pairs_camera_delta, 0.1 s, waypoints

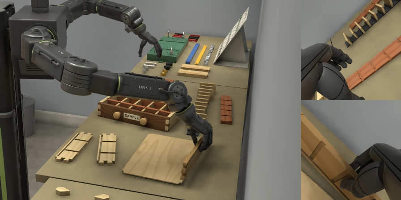R 159 147 1407, -5 92 38, 98 12 -17, 5, tips 14 30 104, 17 48 106, 1 46 105, -10 44 103, -24 43 92. L -5 -204 2025, -4 93 37, -98 -12 18, 72, tips 13 3 104, 17 -82 105, 3 -82 105, -11 -82 102, -24 -83 89. Base. Camera 720, 4 -93 -38

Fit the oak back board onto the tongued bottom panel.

R: position x=+0 y=+0 z=+1 rotation rx=+0.1 ry=+0.0 rz=+0.0 grip=-5 thumb thumb_x=-1 thumb_y=+37 thumb_z=-23 index index_x=-2 index_y=-27 index_z=-14 middle middle_x=+3 middle_y=-10 middle_z=-5 ring ring_x=+1 ring_y=-5 ring_z=-2 little little_x=+1 little_y=-2 little_z=-1 | L: position x=+1 y=+0 z=+0 rotation rx=-0.2 ry=+0.0 rz=+0.0 grip=+1 thumb thumb_x=+0 thumb_y=+1 thumb_z=+0 middle middle_x=+0 middle_y=+0 middle_z=+0 ring ring_x=+0 ring_y=-1 ring_z=+0 little little_x=+0 little_y=+0 little_z=+0 | base forward=+0 left=-1 turn_left=+0.0
